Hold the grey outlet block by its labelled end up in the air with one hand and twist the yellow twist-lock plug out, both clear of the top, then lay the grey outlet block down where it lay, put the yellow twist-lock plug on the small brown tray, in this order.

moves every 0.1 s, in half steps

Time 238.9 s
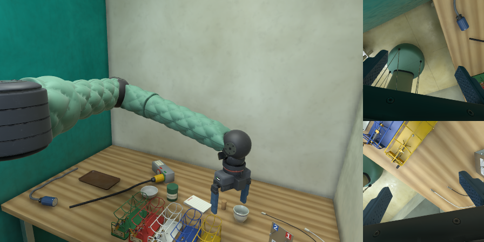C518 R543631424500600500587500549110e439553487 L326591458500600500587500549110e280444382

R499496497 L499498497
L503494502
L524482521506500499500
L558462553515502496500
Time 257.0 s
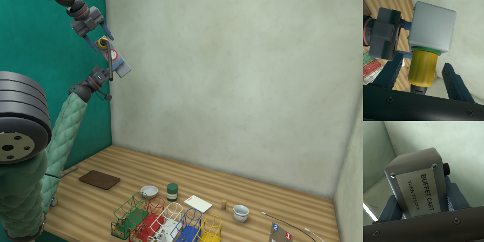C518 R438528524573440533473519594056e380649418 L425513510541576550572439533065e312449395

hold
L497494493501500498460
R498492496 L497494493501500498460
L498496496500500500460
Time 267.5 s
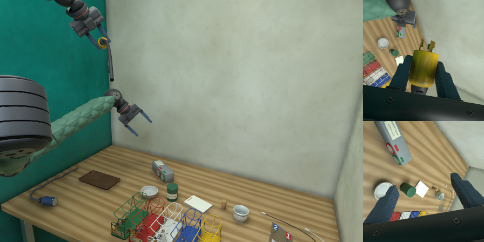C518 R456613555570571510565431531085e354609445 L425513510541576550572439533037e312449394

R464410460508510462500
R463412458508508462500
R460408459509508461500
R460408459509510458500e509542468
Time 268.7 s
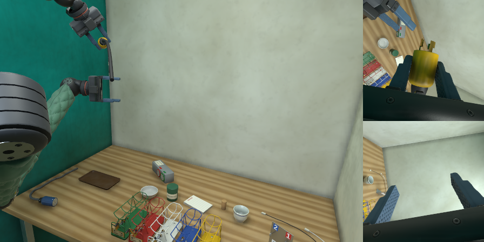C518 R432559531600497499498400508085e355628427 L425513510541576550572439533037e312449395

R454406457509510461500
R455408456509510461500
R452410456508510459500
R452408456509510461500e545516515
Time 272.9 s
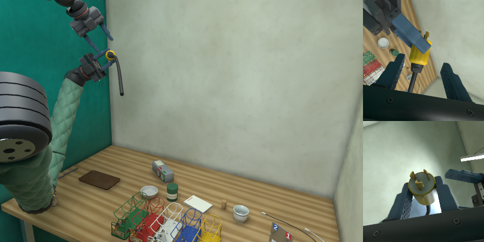C518 R430524518583449478447415501037e380636436 L425513511541576550572439533060e312449395

R490564508497506537500
R485564504498508539500
R485566504498506539500e431460500
R487568506499506538500e436460498
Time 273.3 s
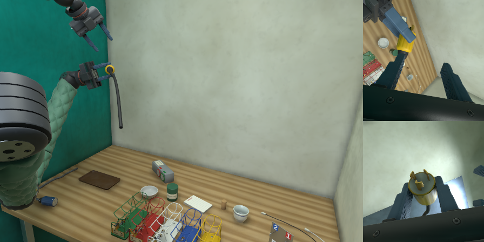C518 R428539520593472475472404504037e366630434 L424513510542576550572439533060e312449395

R487568506499506538500
R484568506498506539500
R484566506496506538500
R481568507498508539500
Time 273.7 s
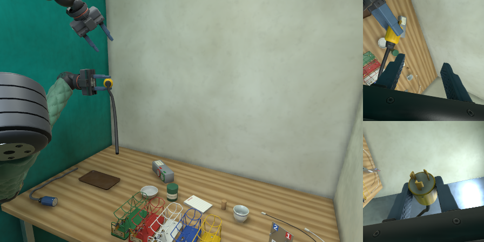C518 R425553522596497471498400506037e355623433 L425513510541576550572439533060e312449395

R481568504498508539500
R481566504499506538500
R481566504498506539500
R481566507499506538500e473456516
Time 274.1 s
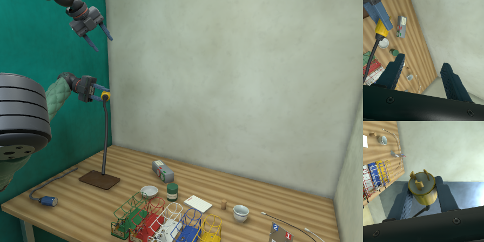C518 R421569524591523466526404506037e347616433 L425513510541576550572439533060e312449395

R481566507497506537500
R478566504496506538500
R478564504498506539500
R477564506498508539500
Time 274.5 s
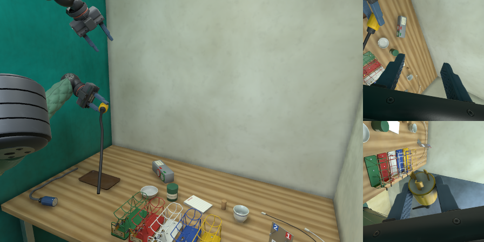C518 R417583525580546461551414506037e342608435 L425513510541576550572439533060e312449395

R477564506499508538500
R477566506499506538500
R477564506499506538500
R477564506498506539500e492456523
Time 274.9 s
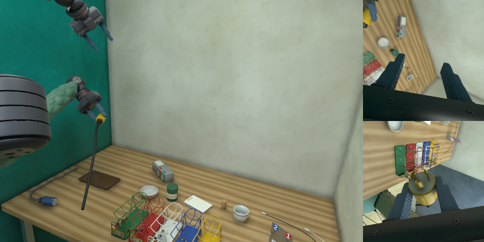C518 R413597527564564457572431504037e339603437 L425513510541576550572439533060e312449395

R475564505498506539500e481438526
R472562506498506539500e480430527
R474560507499506538500e486426532
R476560508499508538500e490416537
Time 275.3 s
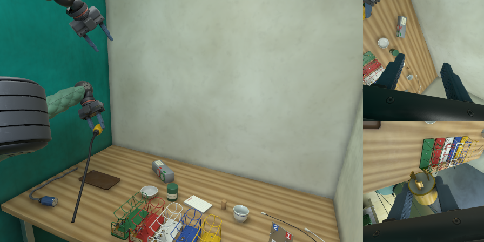C518 R408612529541578453589454501037e334590440 L425513510542576550572439533060e312449395

R476560508499508538500e497410541
R476558508499506538500e506414545
R477556509499506538500e519416551 L501496496
R479558510499506538500e532422557
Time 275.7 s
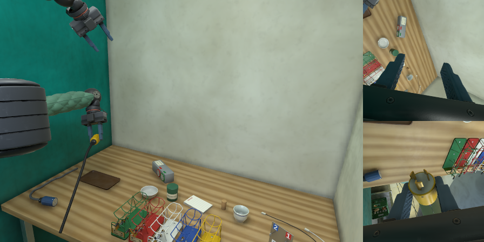C518 R403625532517586451598479496037e332571447 L425513510541576550572439533060e312449395

R480562513498506535500e542428559
R481568514500506529500e551442560
R487578520499504519500e559472556
R491590525e561514545
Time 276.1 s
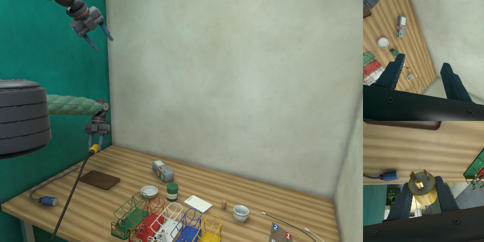C518 R399641535497586450600499493037e339558456 L425513510541576550572439533060e312449395

R495598530
R500602533
R504600534 L498496496
R505600532
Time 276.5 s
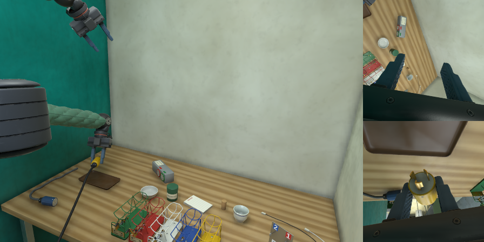C518 R399662543497586449600500493037e350568462 L425513510542576550572439533060e312449395

R504586527
R504568519
R502538511
hold
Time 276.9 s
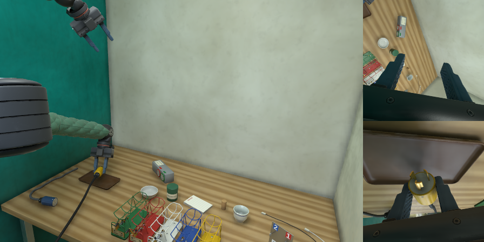C518 R399677548496586450600500493037e360577465 L425513511541576550572439533060e312449394

R499498497
hold
hold
hold
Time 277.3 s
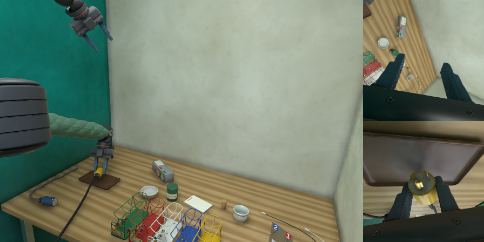C518 R399678548496587450600500493037e360578465 L425513510542576550572439533060e312449394

R502496497
R502496497
R501494498 L499496494
hold
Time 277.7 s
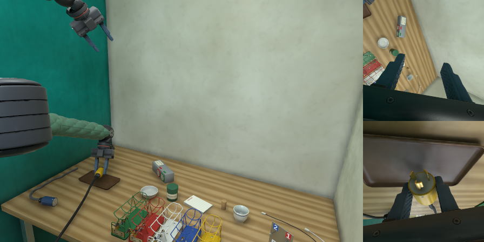C518 R400678548496586450600500493037e360578466 L425513511541576550572439533060e312449394

R499494497
hold
R501498496
R499504497
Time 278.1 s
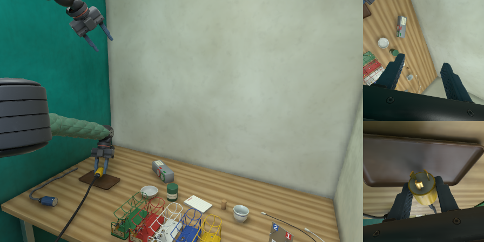C518 R400678548496587450600500493037e360578466 L425513510541576550572439533060e312449394

R499512497
R499520497
R501524496
R498520496
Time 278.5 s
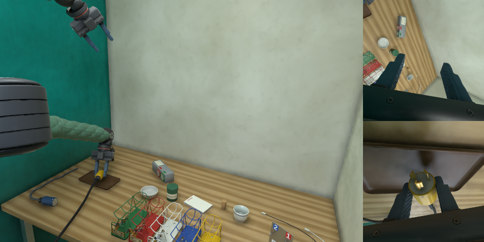C518 R400682548497586450600500493037e362581466 L425513510541576550572439533060e312449394

R499514497
R499506497
R501502496502500501519
hold
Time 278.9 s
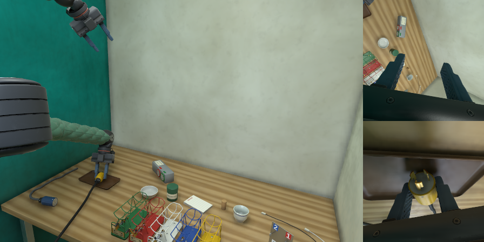C518 R400685548496587450600500493041e363582466 L425513510541576550572439533060e312449394

hold
hold
hold
hold
